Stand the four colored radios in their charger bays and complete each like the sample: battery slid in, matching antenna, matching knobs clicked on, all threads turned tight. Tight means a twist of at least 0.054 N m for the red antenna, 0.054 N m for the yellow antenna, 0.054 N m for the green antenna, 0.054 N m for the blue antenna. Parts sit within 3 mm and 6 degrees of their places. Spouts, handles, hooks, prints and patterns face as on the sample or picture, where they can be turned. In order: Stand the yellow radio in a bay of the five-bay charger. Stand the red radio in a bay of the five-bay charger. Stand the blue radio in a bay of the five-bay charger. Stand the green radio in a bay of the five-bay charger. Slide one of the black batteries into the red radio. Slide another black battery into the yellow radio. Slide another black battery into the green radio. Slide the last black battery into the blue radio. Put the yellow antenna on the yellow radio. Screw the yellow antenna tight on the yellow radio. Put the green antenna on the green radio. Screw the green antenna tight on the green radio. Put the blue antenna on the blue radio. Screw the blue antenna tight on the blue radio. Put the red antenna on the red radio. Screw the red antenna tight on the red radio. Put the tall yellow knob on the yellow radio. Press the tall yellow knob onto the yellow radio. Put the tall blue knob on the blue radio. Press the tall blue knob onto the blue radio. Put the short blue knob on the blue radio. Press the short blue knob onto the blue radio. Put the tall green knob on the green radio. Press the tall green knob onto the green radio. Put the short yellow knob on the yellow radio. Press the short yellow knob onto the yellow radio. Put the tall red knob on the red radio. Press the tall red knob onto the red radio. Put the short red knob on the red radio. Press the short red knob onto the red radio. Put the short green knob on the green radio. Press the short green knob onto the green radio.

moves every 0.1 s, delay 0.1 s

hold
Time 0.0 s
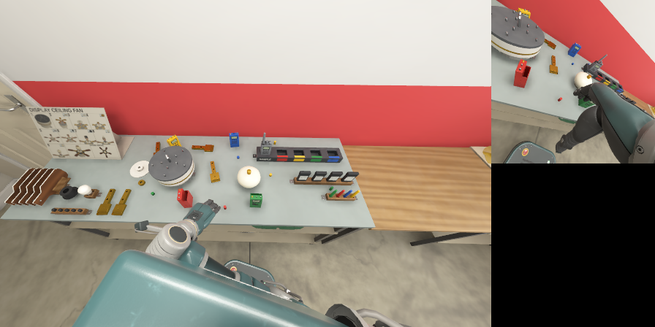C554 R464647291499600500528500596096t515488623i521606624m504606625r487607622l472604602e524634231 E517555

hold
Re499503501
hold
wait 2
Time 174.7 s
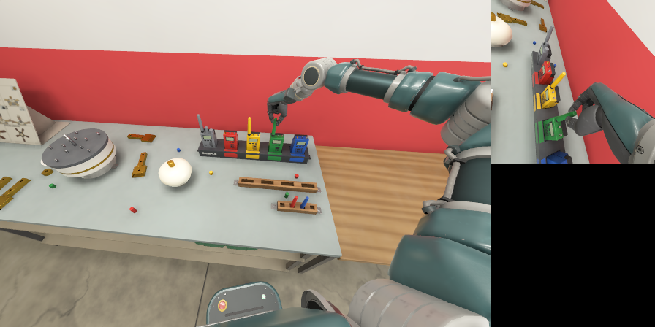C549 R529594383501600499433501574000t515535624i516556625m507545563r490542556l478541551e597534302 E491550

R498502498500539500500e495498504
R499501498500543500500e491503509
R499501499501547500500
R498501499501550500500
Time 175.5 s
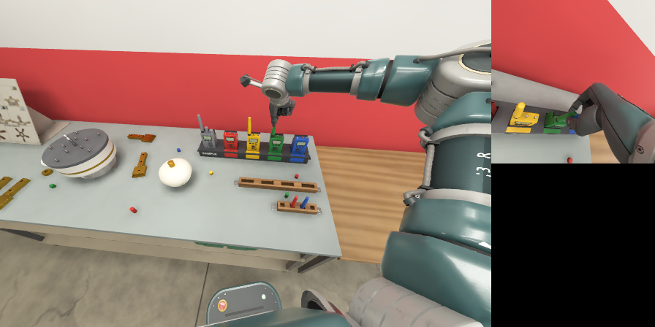C549 R529594383499600499552501585000t514535624i516556625m507545563r490542556l478541551e582527311 E491550

R499501498500552500500
R499501498500552500500e455505516
R499501498500550500500
R498501498500544499500
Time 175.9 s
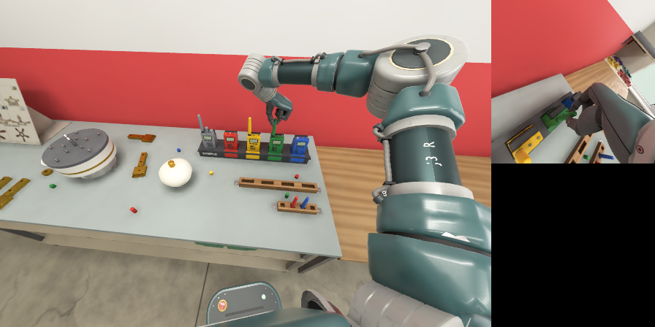C549 R530594382500600500596501527000t514535624i516556625m507545563r490542556l478541551e564528319 E491550

R499501498500534500500
R499501498500518500500
hold
hold
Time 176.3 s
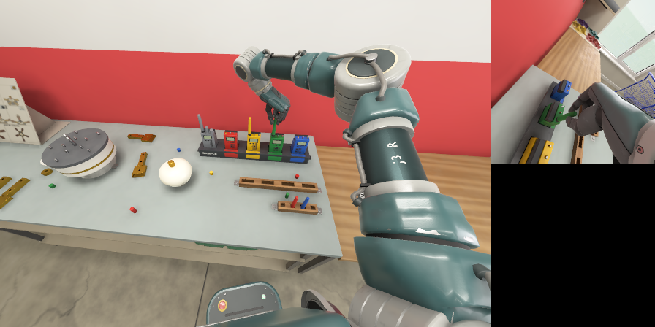C549 R530594382500600500598500479000t514535624i516556625m507545563r490542556l478541551e554532322 E491550

hold
R499501498500499500500t502509497i501492497r500501500
R499501498501495500500t500502499i500498499r500501500
R499501499503485500500t500499500i500501500r500499500e511491496
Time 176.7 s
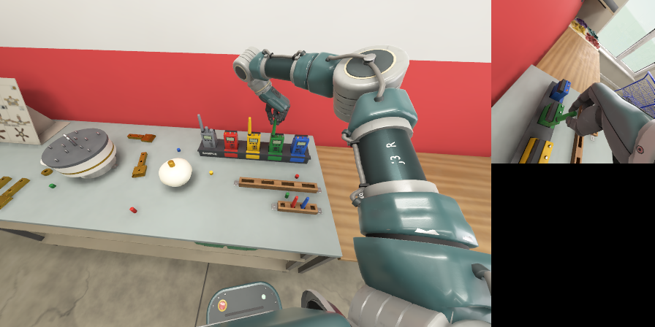C549 R530594382500600499598500480000t514535624i516556625m507545563r490543556l478541551e554532322 E491550

R499501498504475500500t500498500i500501500r500499500
R500500498505463500500t500498500i500501500
R501500498506454501500t500497500i500502500
R501501498506450502500t500494500i499508500m500500502r500499502l500499501e549491480
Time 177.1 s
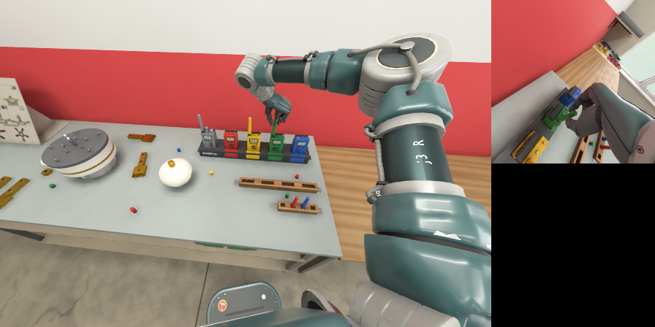C549 R530595382499600505597500522004t514533624i516559625m507545563r490542556l478541551e562528319 E491550

R500503499505449503500i499508500m500497504r500499506l501497503
R500505499504449504500t501496501m500499507r500499505l501499505e551506476
R501507500503449504500m500500504l500499504e550513474
R500507500502449503500m500500503r500500502l500499503e543517476
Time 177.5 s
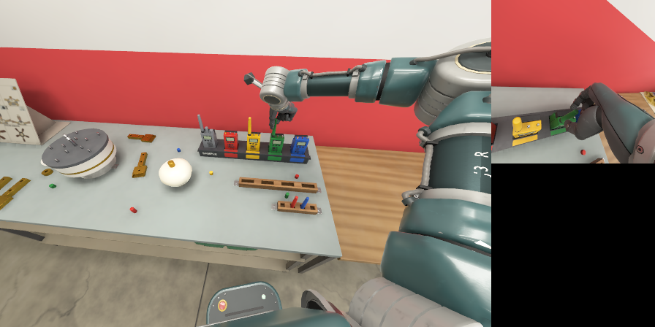C549 R530597382489599507556501583013t514527624i515567625m507543568r491540561l479539555e583527310 E491550

R500508500501450502500m500500502l500500502e533517480
R500507501501455501500r499500502l501500502e522513486
R500505502501461501500m500500502r499500502e514514492
R499504501500464501500m499500502r500500502l500500502
